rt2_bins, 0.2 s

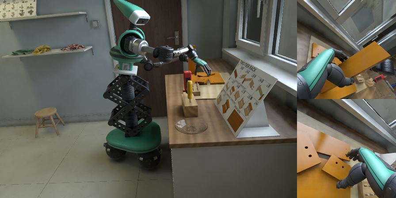R 587 -166 819, 0 0 -100, 88 -47 0, 89, tips 15 -5 124, 21 99 126, 4 99 126, -13 100 122, -28 99 105. L 551 58 892, -23 -97 -1, -97 23 0, 54, tips 15 -11 124, 24 -80 125, 6 -80 125, -10 -43 56, -22 -42 51. Base. Camera 184 -1836 1291, -2 93 -36, 100 -1 -9

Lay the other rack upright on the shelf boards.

0 128 128 139 128 128 128 18 128 128 128 128 128 128 128 128 128 128 128 128 128 128 128 128 128 128 128 128 128 151 128 128 128 128 128 128 128 128 128 128 128 128 128 128 128 128 128 128
